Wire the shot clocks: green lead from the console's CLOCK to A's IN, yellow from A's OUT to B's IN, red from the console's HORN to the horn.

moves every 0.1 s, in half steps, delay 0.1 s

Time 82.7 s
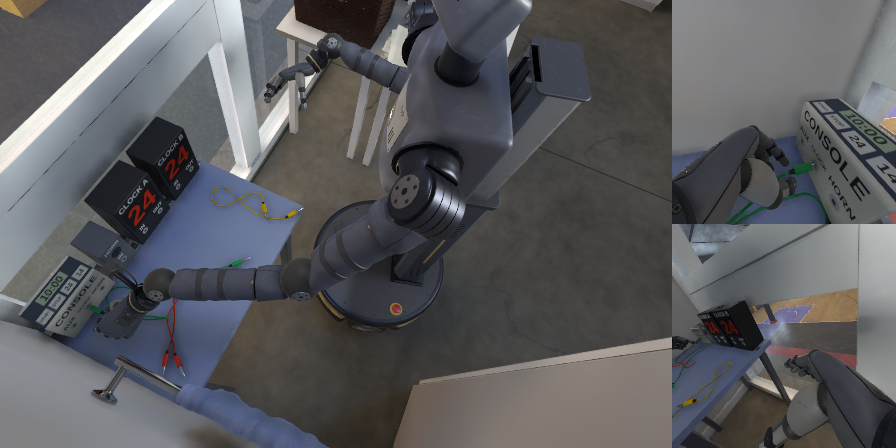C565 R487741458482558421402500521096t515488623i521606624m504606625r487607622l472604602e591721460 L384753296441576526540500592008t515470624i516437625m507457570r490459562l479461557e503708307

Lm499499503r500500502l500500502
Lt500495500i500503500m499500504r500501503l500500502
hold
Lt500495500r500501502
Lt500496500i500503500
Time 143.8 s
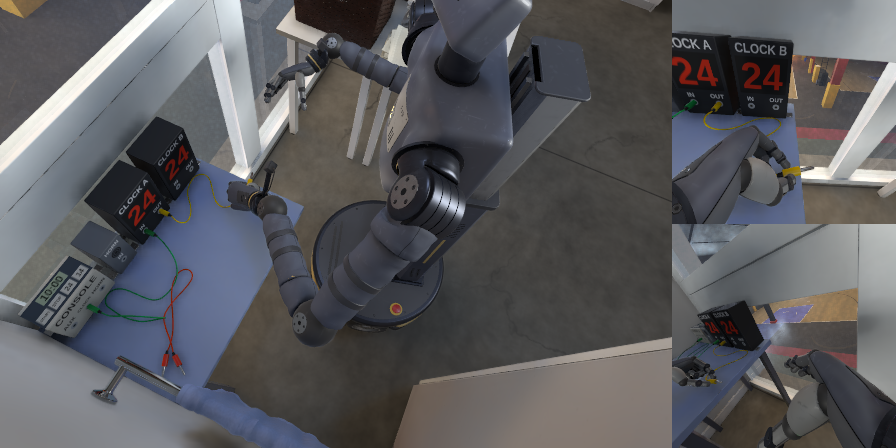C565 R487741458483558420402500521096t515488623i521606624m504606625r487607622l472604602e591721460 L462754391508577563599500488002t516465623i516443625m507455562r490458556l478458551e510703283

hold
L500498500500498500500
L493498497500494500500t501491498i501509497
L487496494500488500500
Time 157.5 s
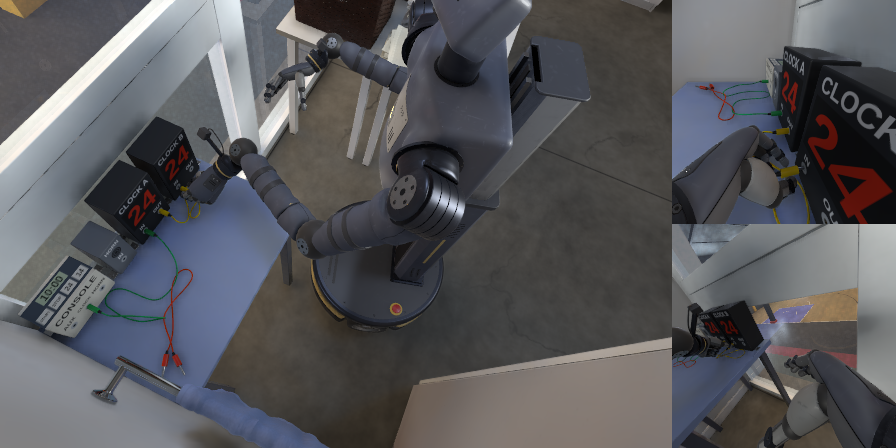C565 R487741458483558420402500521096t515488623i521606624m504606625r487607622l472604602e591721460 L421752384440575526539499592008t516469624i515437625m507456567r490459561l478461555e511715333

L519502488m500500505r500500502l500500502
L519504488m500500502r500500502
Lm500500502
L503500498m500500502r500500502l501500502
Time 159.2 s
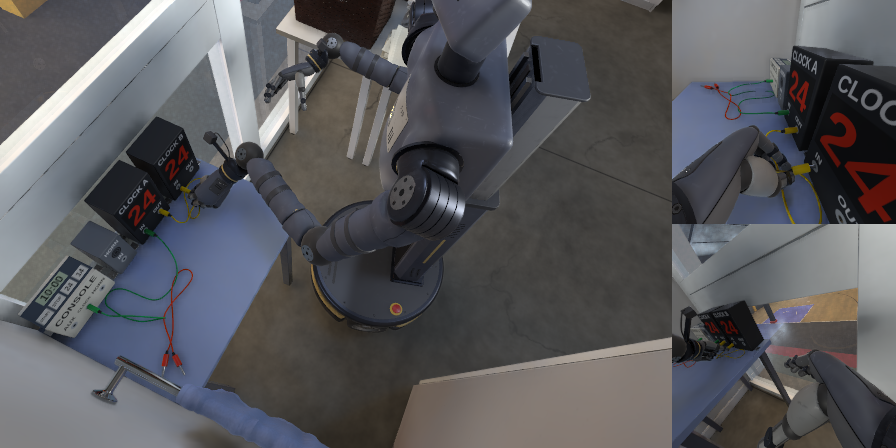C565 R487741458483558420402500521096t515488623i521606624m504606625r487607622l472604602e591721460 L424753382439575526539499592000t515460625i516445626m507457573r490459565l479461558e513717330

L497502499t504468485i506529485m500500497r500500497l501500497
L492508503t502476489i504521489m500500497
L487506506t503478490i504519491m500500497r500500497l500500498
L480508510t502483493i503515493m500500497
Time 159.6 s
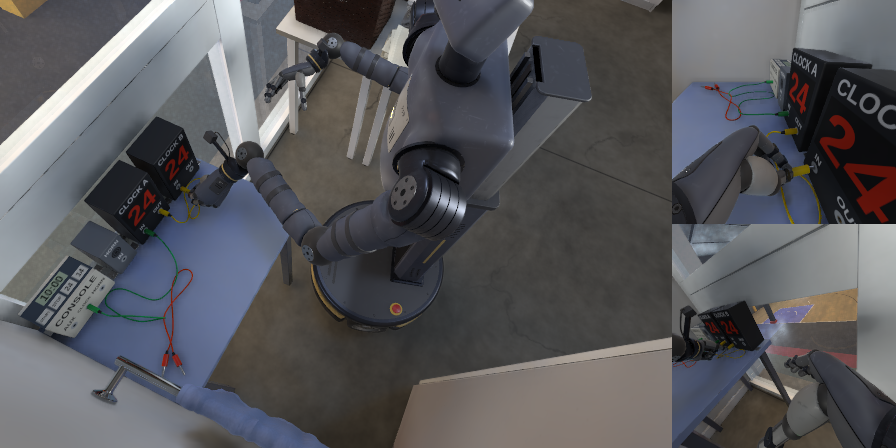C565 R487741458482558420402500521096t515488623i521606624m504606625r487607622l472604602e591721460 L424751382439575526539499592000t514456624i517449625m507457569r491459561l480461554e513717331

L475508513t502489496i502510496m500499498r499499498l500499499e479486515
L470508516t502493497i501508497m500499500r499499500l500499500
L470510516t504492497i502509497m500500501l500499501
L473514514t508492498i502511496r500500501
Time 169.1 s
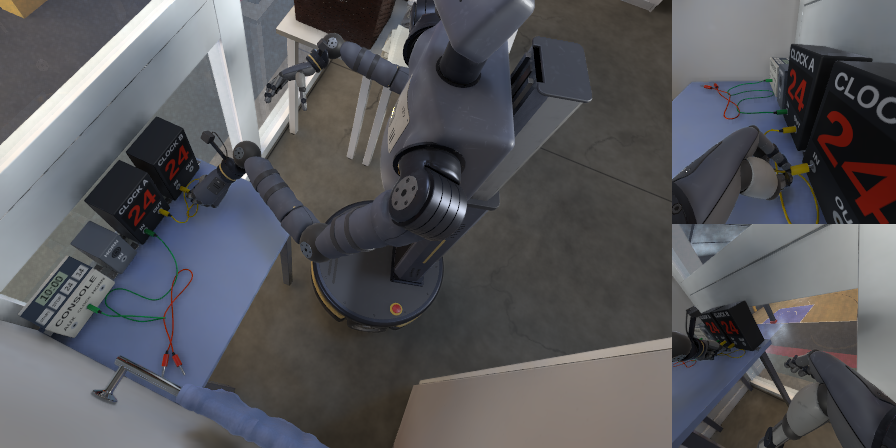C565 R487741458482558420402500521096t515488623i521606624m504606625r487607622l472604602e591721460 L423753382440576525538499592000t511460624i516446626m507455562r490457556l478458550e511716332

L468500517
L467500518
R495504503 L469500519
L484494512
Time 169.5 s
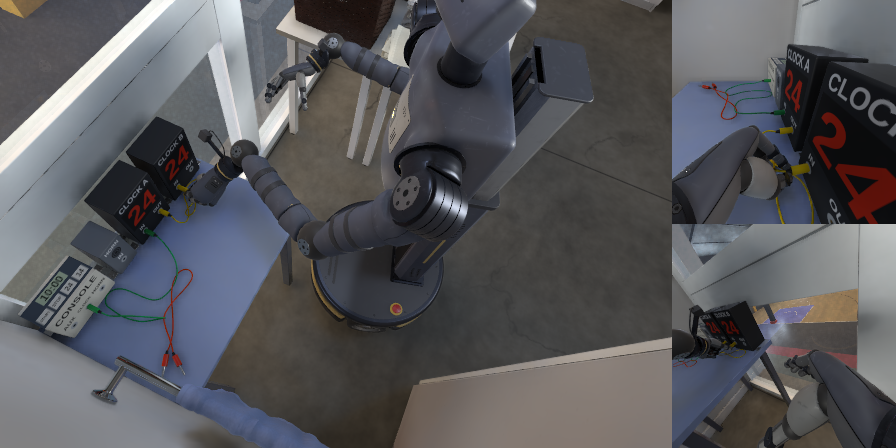C565 R487741458482558420402500521096t515488623i521606624m504606625r487607622l472604602e591721460 L421754383440576525538499593000t511460624i516447626m507455562r490457556l478458550e510715334

R500500500 L498484504
L506482499
L504484500
hold
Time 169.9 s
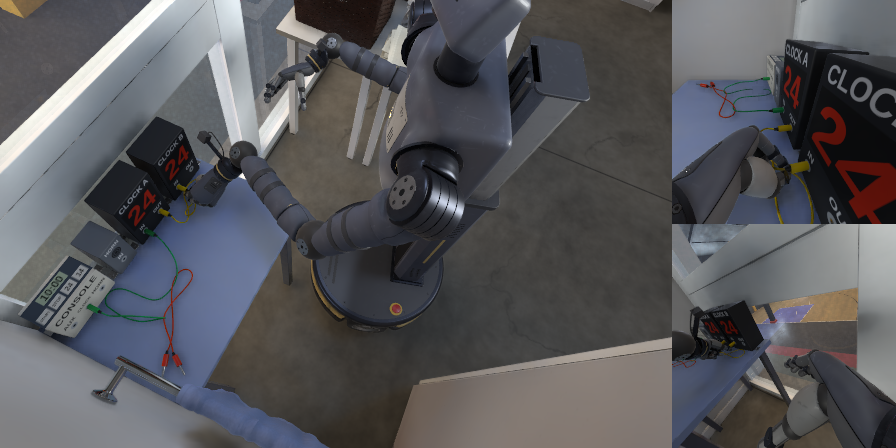C565 R486741458483558420402500521096t515488623i521606624m504606625r487607622l472604602e591721460 L421755384440576526539499592000t512456623i517449625m507455562r490457556l478458550e511715333

hold
L503484501
Lt505483493
Lt504491496i502512494m500501503r500501502l500501501
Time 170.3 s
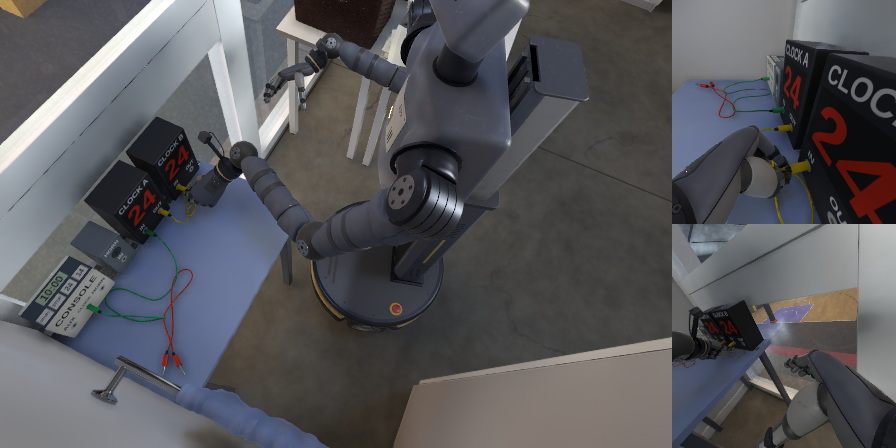C565 R486741458483558420402500521096t515488623i521606624m504606625r487607622l472604602e591721460 L421755384440576526539499592000t512456623i517449625m507455562r490457556l478458550e511715333

Lt503506500i499493500m500501506r500501504l501501503
Lt503516501i498483501m500501510r500503507l501502508
Lt503517501i498484500r500502508l501502505
Lt503514501i499489499m499500505r500501505l500501503
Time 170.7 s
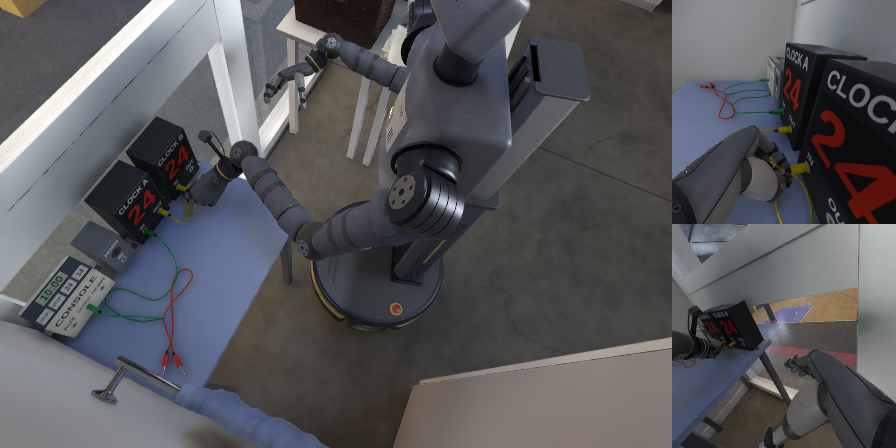C565 R486741458483558420402500521096t515488623i521606624m504606625r487607622l472604602e591721460 L421752384439575526539499592000t512464623i516441626m507456569r490459560l478460554e511715333

Lt501505500i500496499l500500502
Li501500500m500500501r500500501
Lt500498500i500501500m500500501r500500501
Li500501500l501500501
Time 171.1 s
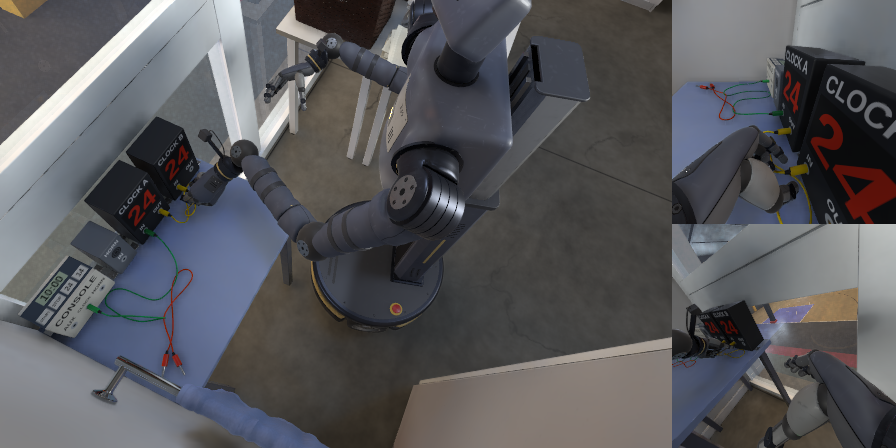C565 R487741458483558420402500521096t515488623i521606624m504606625r487607622l472604602e591721460 L421753384439575526539499592016t515475624i515432625m506456574r490460565l478461558e511715332

hold
hold
L502500499
L503494498
L507486496
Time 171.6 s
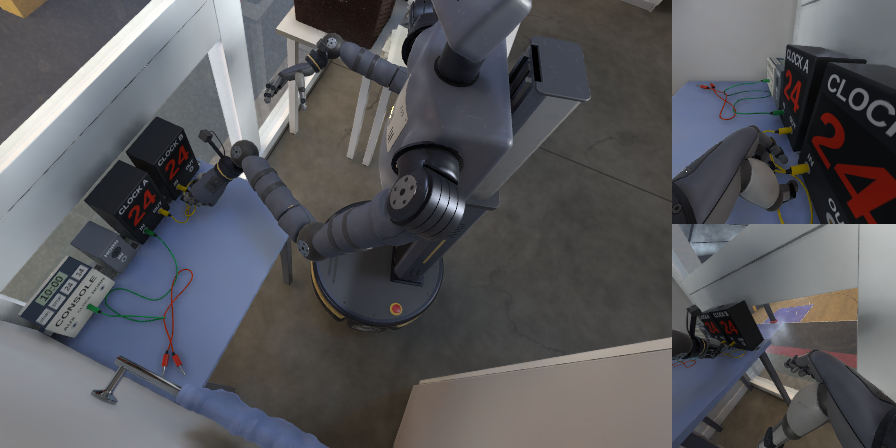C565 R487741458483558420402500521096t515488623i521606624m504606625r487607622l472604602e591721460 L421753383439575526539499592015t515474624i515432625m506456574r490460566l479461559e511716332

L514474489498502497500
L520464478496502493500
L520458460494506487500
L517456444492510479500e492498446
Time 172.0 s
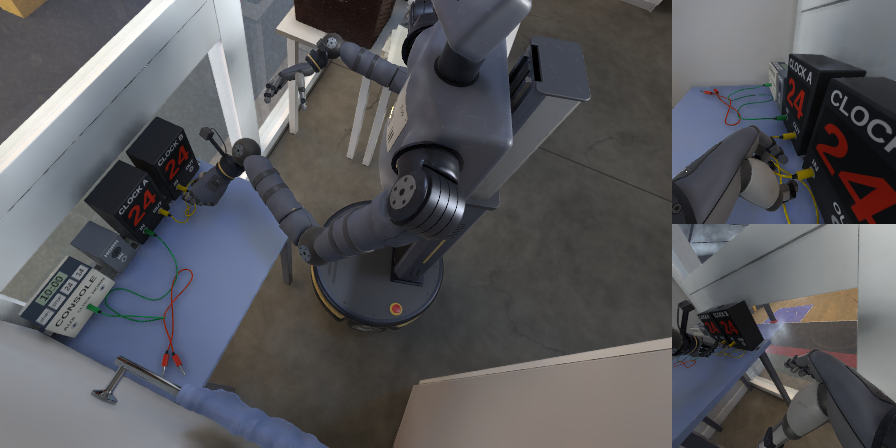C565 R487741458483558420402500521096t515488623i521606624m504606625r487607622l472604602e591721460 L424748381442577526540500592015t515474624i515432625m506456574r490460566l479461559e512716329

L511462427489512474500e484490440
L505472417485512472500e483486438
L500484408483514468500e483482438
L496494403483514468500e485480438
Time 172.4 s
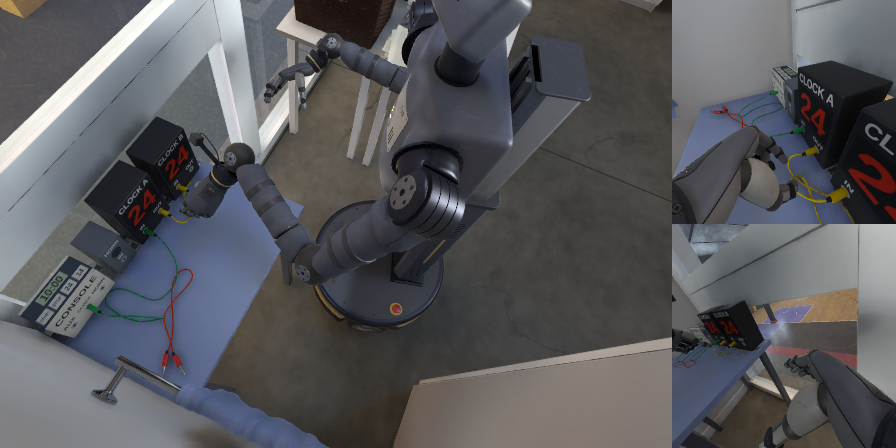C565 R487741458483558420402500521096t515488623i521606624m504606625r487607622l472604602e591721460 L428740363461590522548499588015t515474624i515432625m506456574r490460566l479461559e509714313

L493498401481514469500e485478438
L493500401479514470500e485474441
L494502400479514470500e487472445
L495502402479514470500e489470448
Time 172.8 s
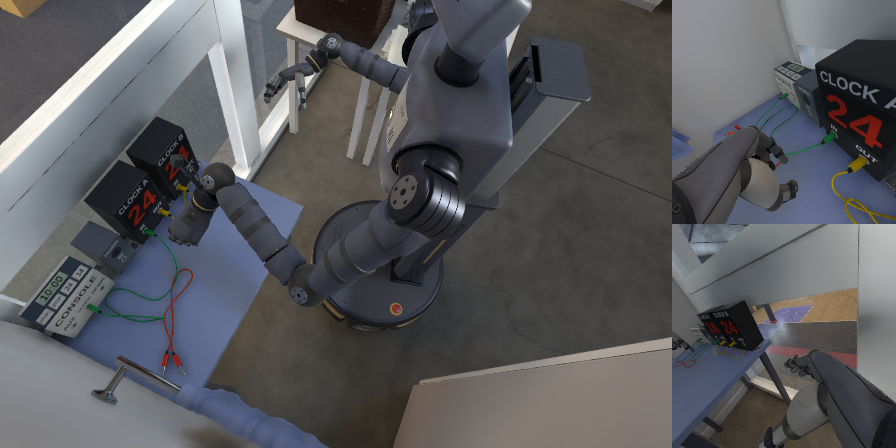C565 R487741458483558420402500521096t515488623i521606624m504606625r487607622l472604602e591721460 L427740344482598513556500583015t515474624i515432625m506456574r490460566l479461559e506710303

L494500403478514472500e488470451
L494502403478514472500e488470454
L494504403477514474500e491470456
L495504402475514475500e494468459
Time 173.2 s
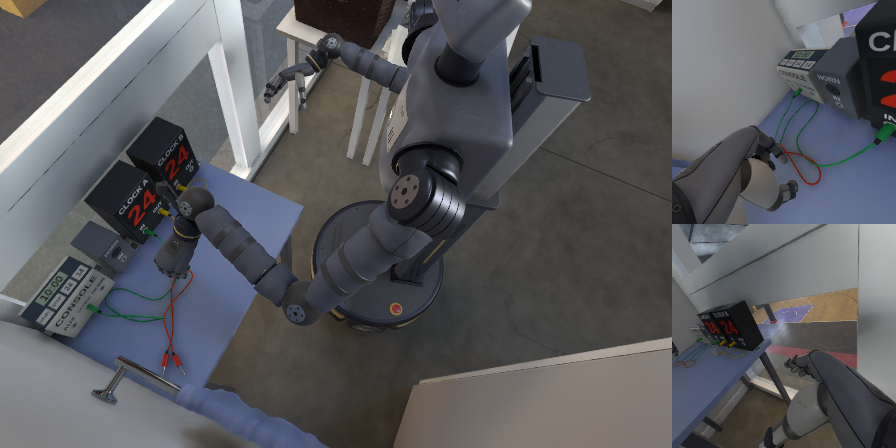C565 R487741458483558420402500521096t515488623i521606624m504606625r487607622l472604602e591722460 L427740319507600495566499575015t515474624i515432625m506456574r490460566l479461559e504702290

L495504402475514475500
L496504403475514475500
L496508406474514476500
L496512411474514476500
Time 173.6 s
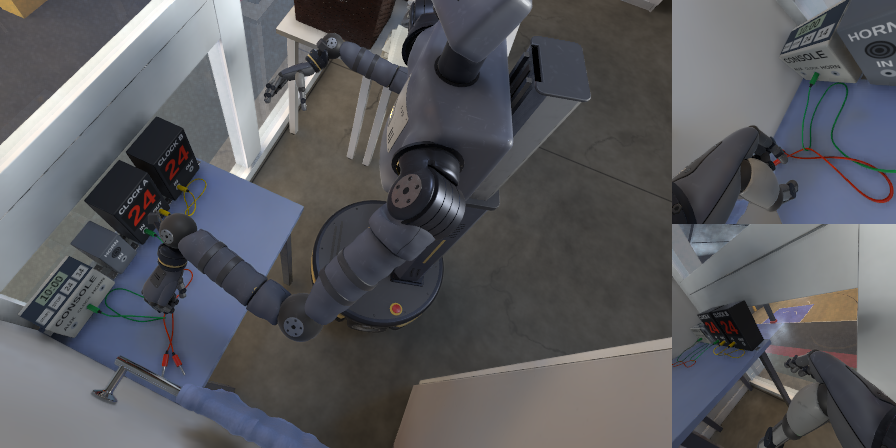C565 R487741458483558420402500521096t515488623i521606624m504606625r487607622l472604602e591721460 L427741300522595478573499569015t515474624i515432625m506456574r490460566l479461559e503697284

L497522419472514477500
L498528428473514479500
L500534439474512481500
L502532450476512484500
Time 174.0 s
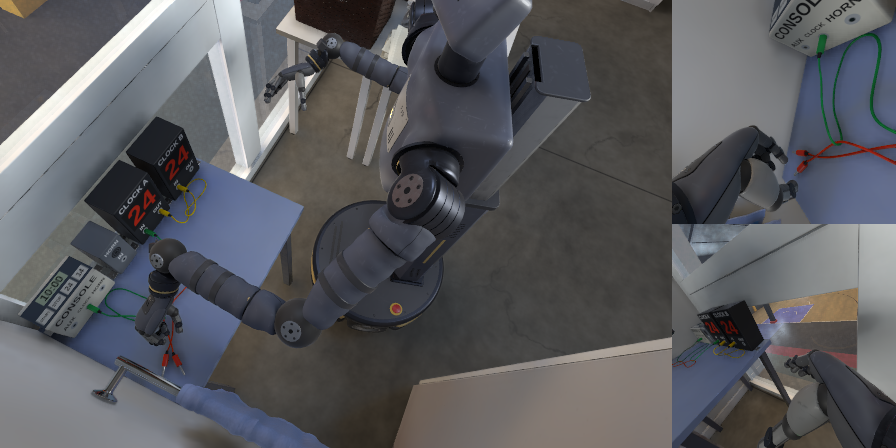C565 R487741458483558420402500521096t515488623i521606624m504606625r487607622l472604602e591721460 L426745281534583457579499561015t515474624i515432625m506456574r490460566l479461559e502694281

L499526465484510489500
L501516478489506493500
L499506491
hold
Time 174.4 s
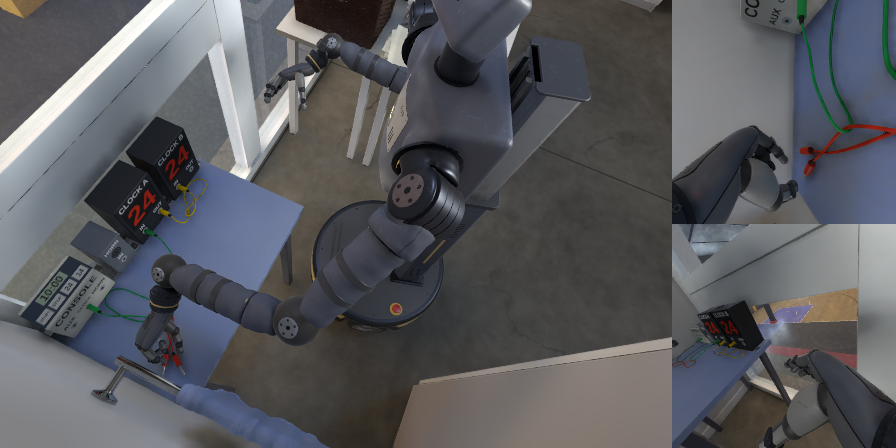C565 R487741458483558420402500521096t515488623i521606624m504606625r487607622l472604602e591721460 L427750272538573444583499556015t515474624i515432625m506456574r490460566l479461559e501694282

hold
hold
L507512496
L511524488498498501500t501492498i501508498m500500499r500500499
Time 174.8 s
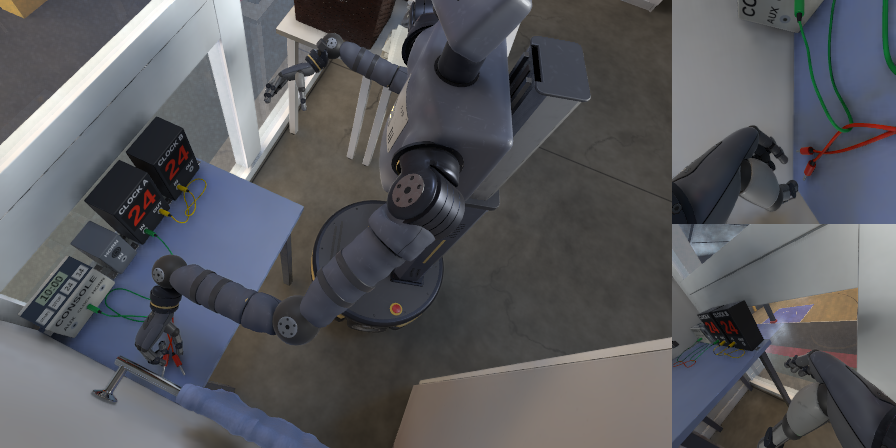C565 R487741458483558420402500521096t515488623i521606624m504606625r487607622l472604602e591721460 L427751272538573443583500555015t515474624i515432625m506456574r490460566l479461559e501694283

L512530485t500498500i500502500m500500501r500500501
L511534488t500494499i500506499m500500499r500500499
L508530495t501485496i502514496m500500497r500500497l500500498
L502522499t499500500i499500500m500499500r500499500l500500501
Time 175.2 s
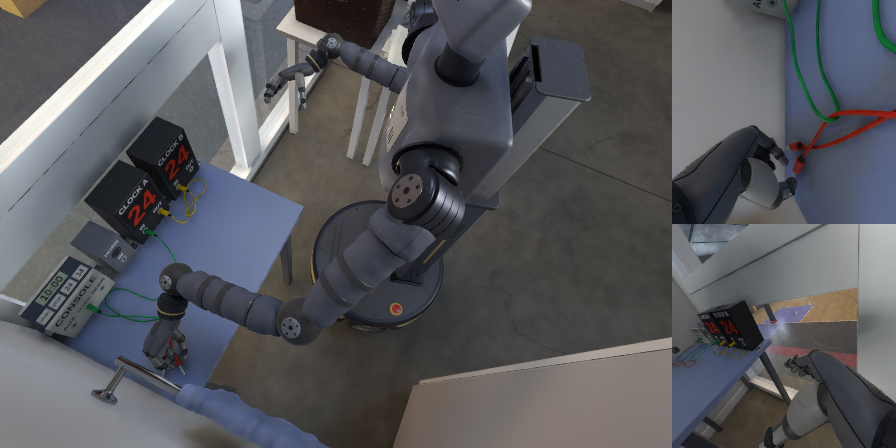C565 R487741458483558420402500521096t515488623i521606624m504606625r487607622l472604602e591721460 L429757269539572443583500556007t516468623i516437624m506457574r490460566l479461559e503696283

L498514504t501493498i501506498m500500499r500500499l500500499
L495510508t499510503i498491503m500500502r500500502l500500501
L494506509i499494502l500500501
L491504512t500508502i499493502
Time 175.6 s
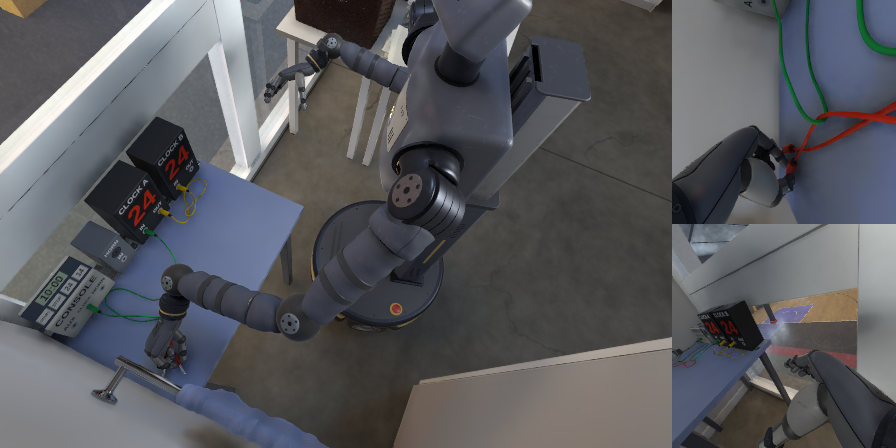C565 R487741458483558420402500521096t515488623i521606624m504606625r487607622l472604602e591721460 L429760270539572443583500556004t515466623i516439624m506456573r490460565l479461559e502697285

L493502511t500503501
L495504508
L496506505t500499500
hold
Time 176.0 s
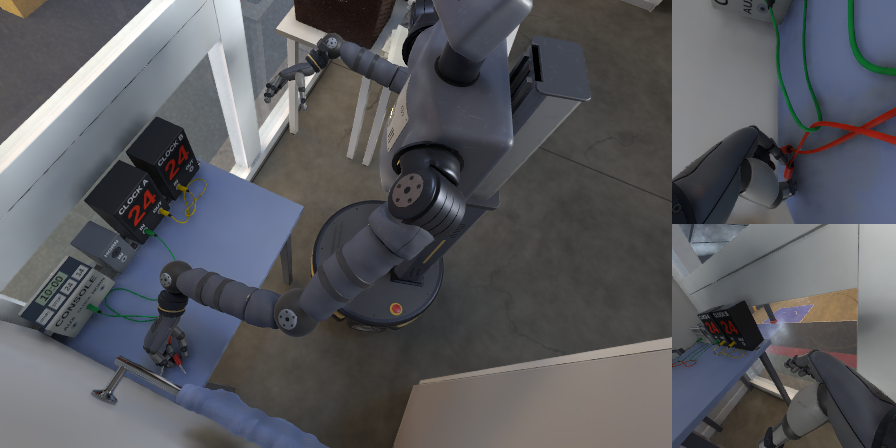C565 R487741458483558420402500521096t515488623i521606624m504606625r487607622l472604602e591721460 L428760271538572443583501556012t515472625i515434626m506456574r490460566l479461560e501697287

Li500501500
hold
hold
Li500501500
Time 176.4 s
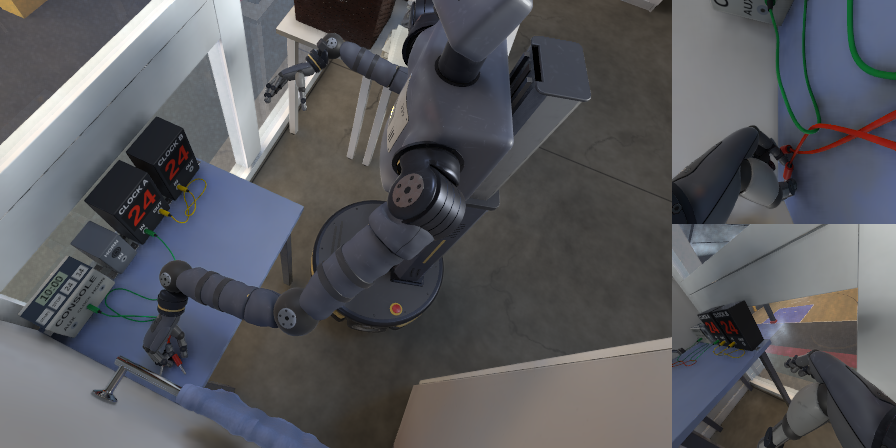C565 R487741458483558420402500521096t515488623i521606624m504606625r487607622l472604602e591721460 L427760272538572443583501556011t514471625i515434626m506456574r490460566l479461560e501698287

Lt501494500i501506500
L500506500
L499506498t501494500i501507500
Lt501494500i501508500
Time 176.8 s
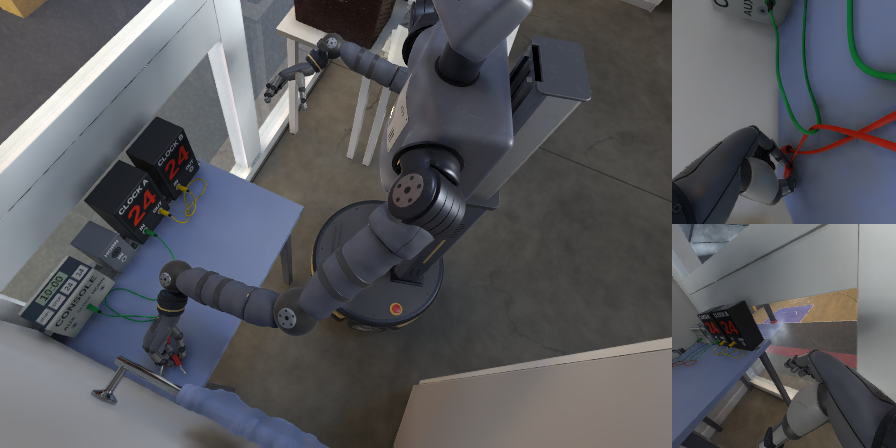C565 R487741458483558420402500521096t515488623i521606624m504606625r487607622l472604602e591721460 L427760272538572443583501556004t514466625i515438626m506456574r490460566l479461560e501697287

Li501508499
Lt500499500i501509499
Lt501495498i502510497r500500499l500500499
Lt501490496i502514495m500500497r500500497l500500497
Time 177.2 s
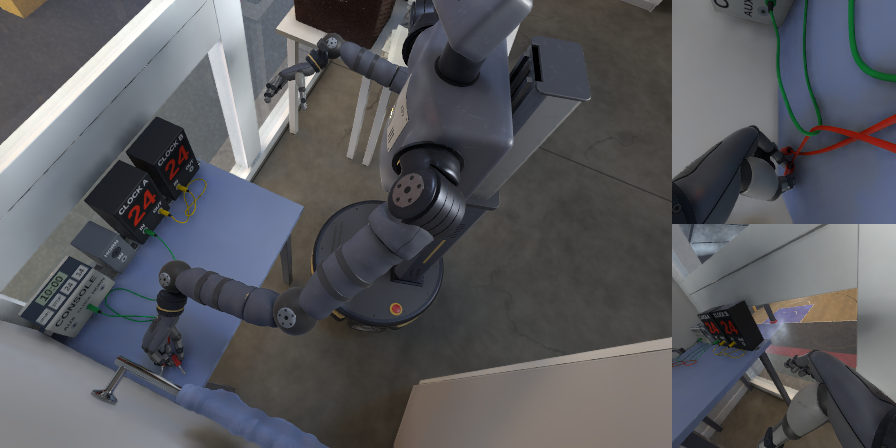C565 R487741458483558420402500521096t515488623i521606624m504606625r487607622l472604602e591721460 L427760272538572442583501556002t514465625i515440627m506456574r490460566l479461560e500697287

L503502501t502485494i503517493l501500497e499494494
L503490501t502486495m500500497r500500497
L503476501m500500497r500500497l501499498
L500462500t501490497i502511497m500500497l501500498
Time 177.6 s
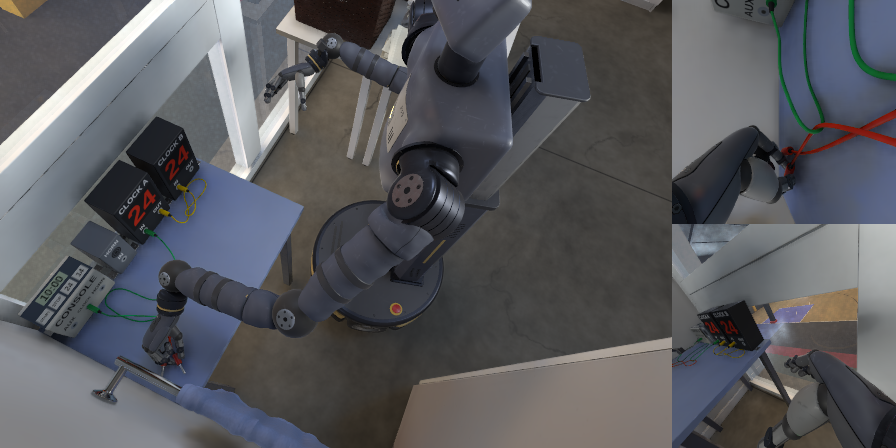C565 R487741458483558420402500521096t515488623i521606624m504606625r487607622l472604602e591721460 L427759272538572443583500556000t515464624i516442626m506456571r490460563l479461557e500697286

L500468500t500493498i501507498m500500497r500500497l500500498
L500484500t500492498m500500497r500500497l500500498
Lt501492498m500500497r500499498
L499500498l500499499
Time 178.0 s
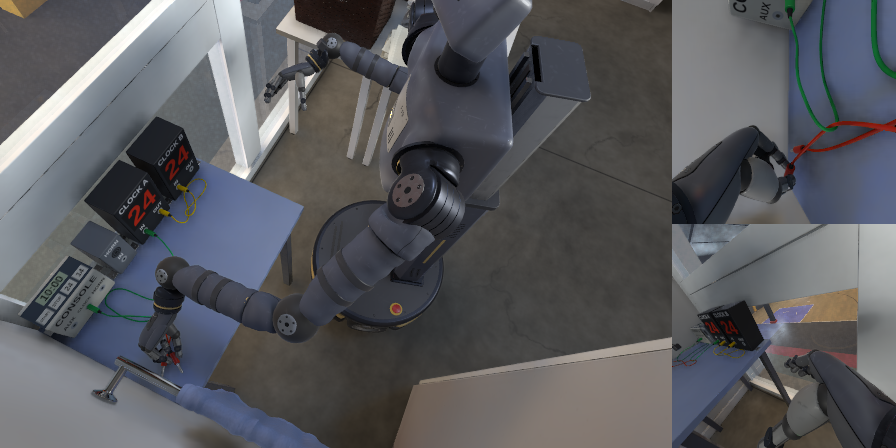C565 R487741458483558420402500521096t515488623i521606624m504606625r487607622l472604602e591721460 L427754272538573443583500556001t515465625i516442626m506456567r490460559l479460554e501695284

hold
L498498501502502499500
L498494504502508496500
L494488509503516493500
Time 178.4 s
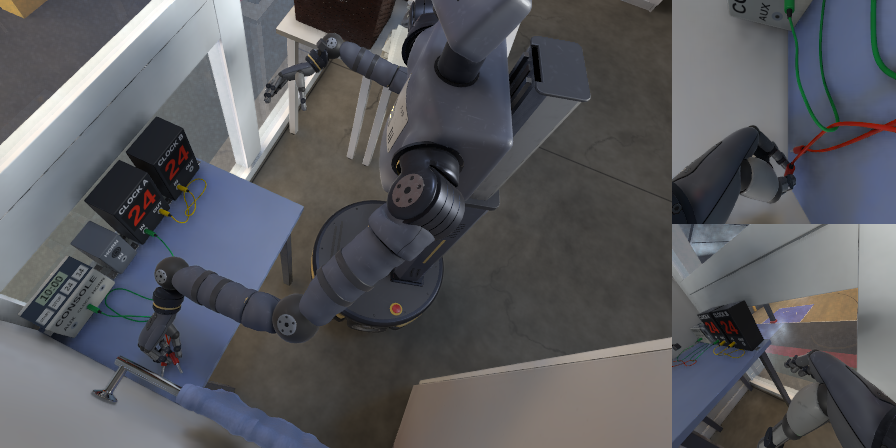C565 R487741458483558420402500521096t515488623i521606624m504606625r487607622l472604602e591721460 L427754272538573443584499555001t515465625i516442626m506456566r490459559l478459553e501695284

L491482515505524492500
L486476518505530490500
L484474519504534488500
L485474521504536488500
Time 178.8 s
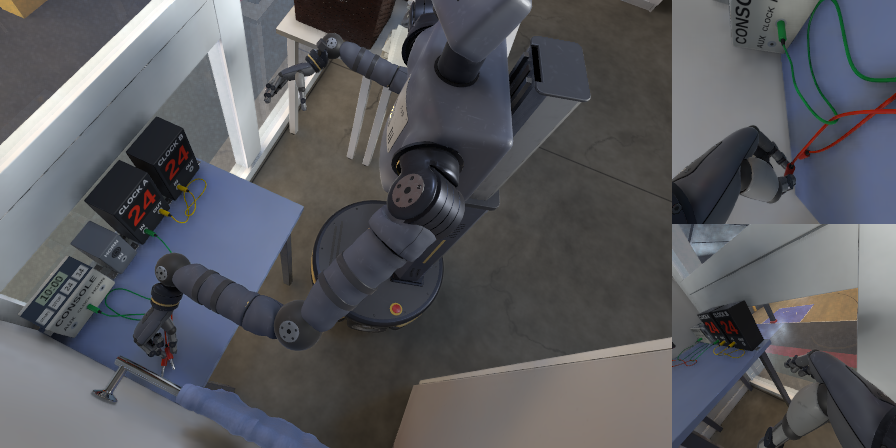C565 R487741458483558420402500521096t515488623i521606624m504606625r487607622l472604602e591721460 L424749275532572438592492538001t515465625i516442626m506456566r490459559l479459553e502693280

L487474520505536485500
L484476519505536485500
L484476519503534486500
L483480522500534486500
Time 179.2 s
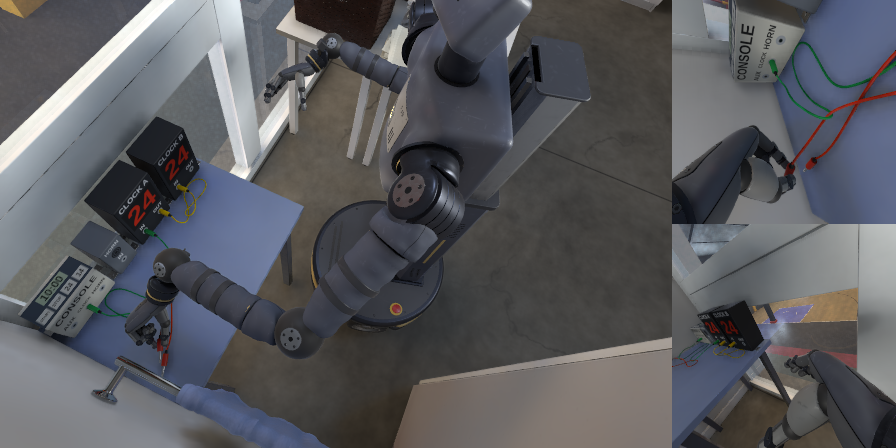C565 R487741458483558420402500521096t515488623i521606624m504606625r487607622l472604602e591721460 L420744279522571433597481511001t515465625i516442626m506456566r490459559l479459553e502689276

L483486522499536487500
L483494522499536487500
L483498522499534487500
L482500523499534487500e490486499
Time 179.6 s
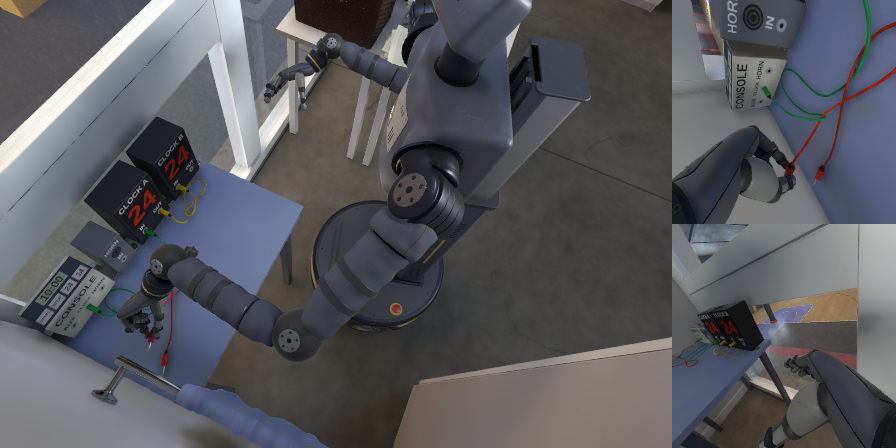C565 R487741458483558420402500521096t515488623i521606624m504606625r487607622l472604602e591721460 L415741284509568428594469483001t515465625i516442626m506456566r490459559l479459553e501687275

L483502522496536486500
L483500522494536487500
L483500522494536487500
L483500522494534487500
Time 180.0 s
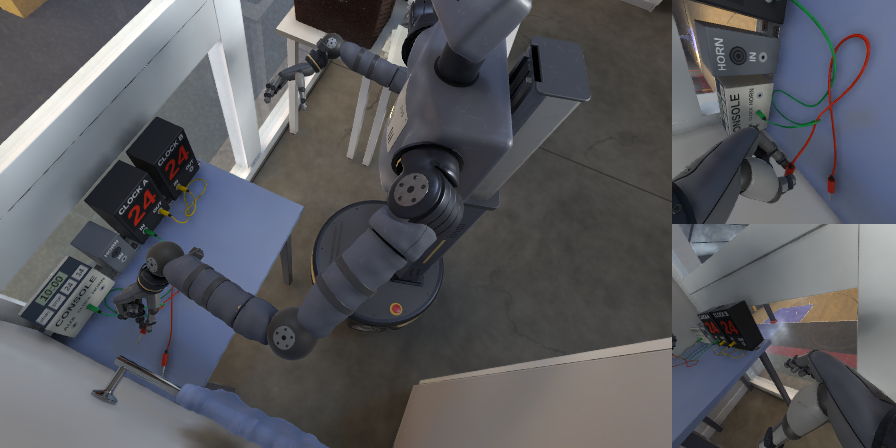C565 R487741458483558420402500521096t515488623i521606624m504606625r487607622l472604602e591721460 L411741289496565424582459460001t515465625i516442626m506456566r490459559l479459553e499684275

L483500522494534487500
L483502522493536488500
L482500521492536491500
L483500522492536491500t501490497i502509497r500499499
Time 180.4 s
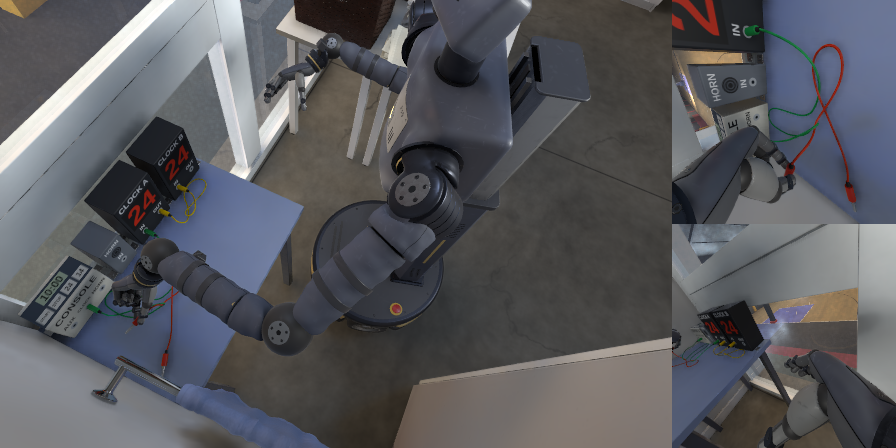C565 R487741458483558420402500521096t515488623i521606624m504606625r487607622l472604602e591721460 L407742293483562424567451445001t515465625i516442626m506456566r490459559l479459553e497683277

L483500522491534489500t500492498i501508498
L483500522489534490500
L483502522489536493500
L484500519489536493500t501492498
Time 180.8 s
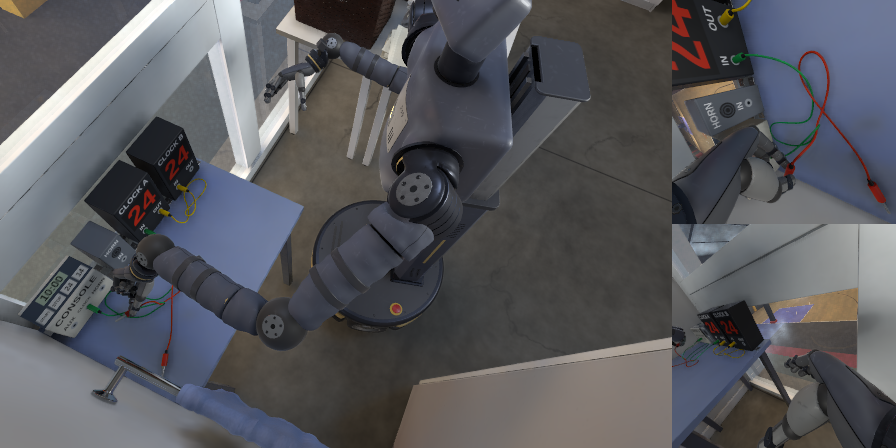C565 R487741458483558420402500521096t515488623i521606624m504606625r487607622l472604602e591721460 L403742298467558426547442434001t515465625i516441627m506456566r490458558l479459553e495682279

L484500519489536493500
L485502521487536494500
L485502521486534497500
L486504516486534497500
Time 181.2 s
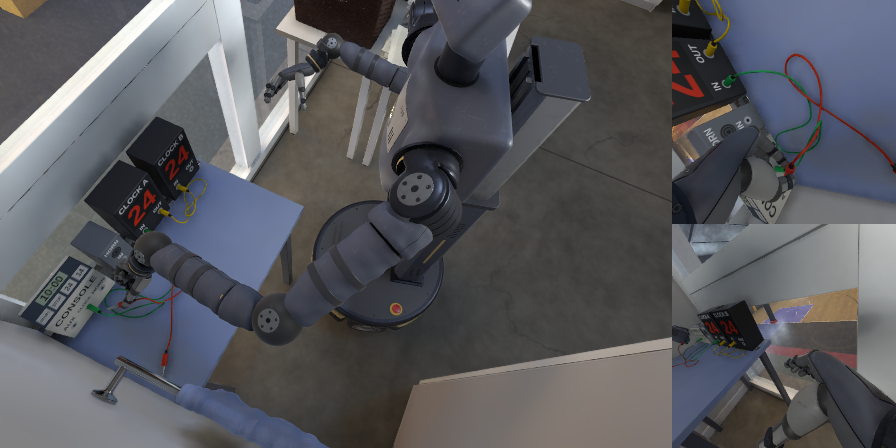C565 R487741458483558420402500521096t515488623i521606624m504606625r487607622l472604602e591721460 L399742303450553431525433430001t515465625i516441627m506456566r490458558l479459553e493681281

L490510511486536497500
L494516506486536497500
L494520501487536498500
L494522499486536500500
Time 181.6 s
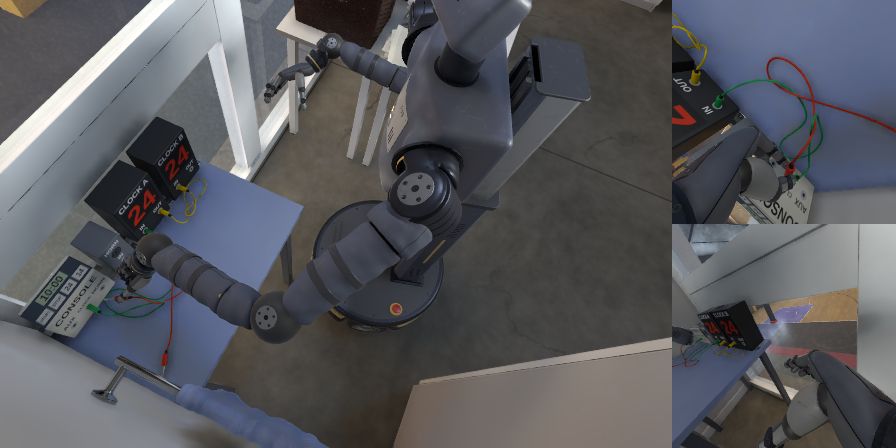C565 R487741458483558420402500521096t515488623i521606624m504606625r487607622l472604602e591721460 L396745306432547443503425434001t515465625i516441627m506456566r490458558l479459553e492681281

L497522499487534501500
L498522501487534501500
L497522499487536501500
L497522499488536503500
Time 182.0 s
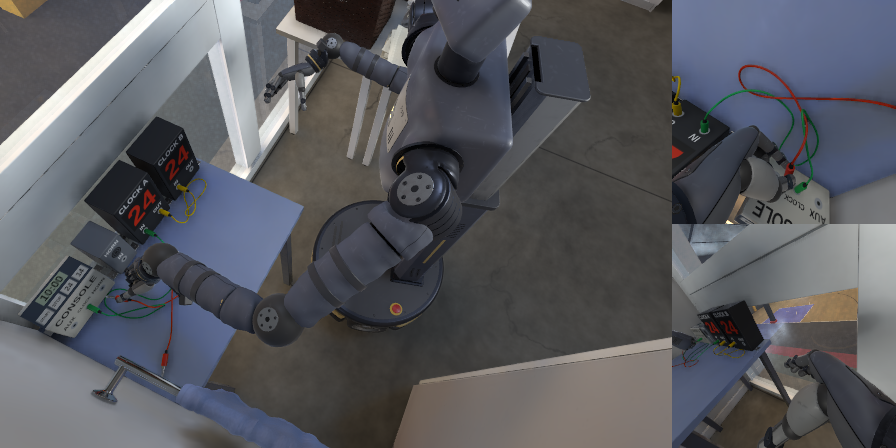C565 R487741458483558420402500521096t515488623i521606624m504606625r487607622l472604602e591721460 L394749306419541459487418444001t515465625i516441627m506456566r490458558l479459553e493681280

L496520498487532506500e503496493
L497516499489526505500
L497510499492520503500
L499508498497512502500
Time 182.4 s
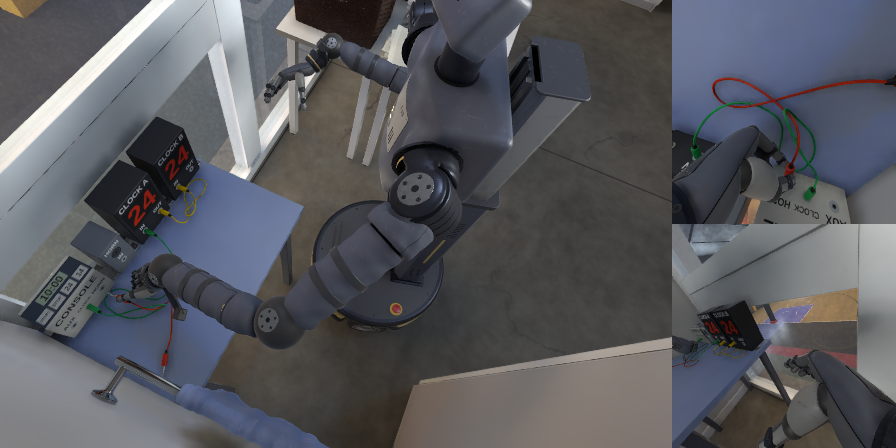C565 R487741458483558420402500521096t515488623i521606624m504606625r487607622l472604602e591721460 L393753307411536472480414453001t515465625i516441627m506456566r490458558l479459553e494681279

hold
L501500502
hold
hold
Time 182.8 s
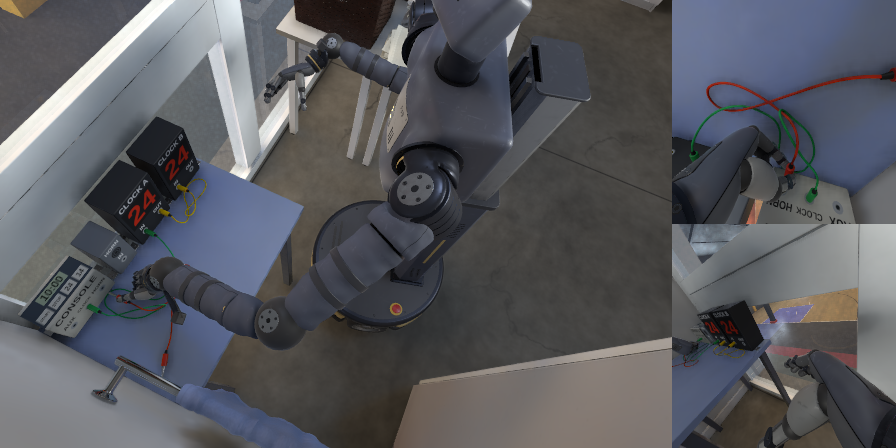C565 R487741458483558420402500521096t515488623i521606624m504606625r487607622l472604602e591721460 L393753307410535475479413455001t515465625i516441627m506456566r490458558l479459553e494681279

hold
L495498503
L490498506501502497500
L484498508
L480498510499502498500
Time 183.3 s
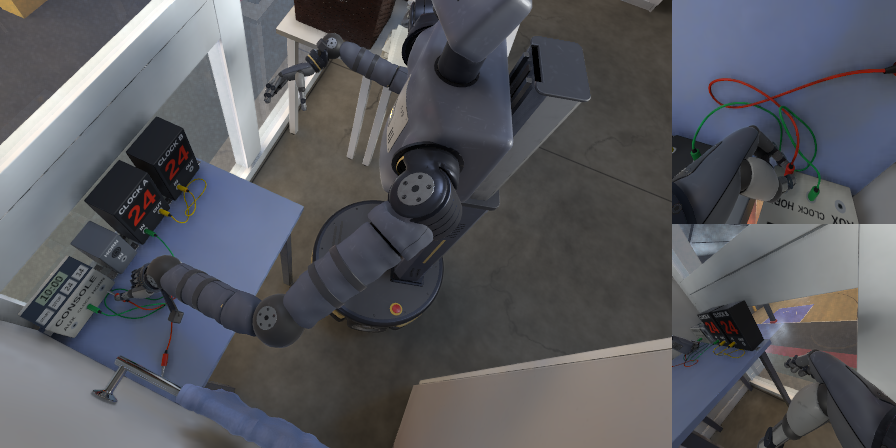C565 R487741458483558420402500521096t515488623i521606624m504606625r487607622l472604602e591721460 L392753308410536475478414455001t515465625i516441627m506456566r490458558l479459553e493681280

L480498513
L480498510
L485498507
L490500504
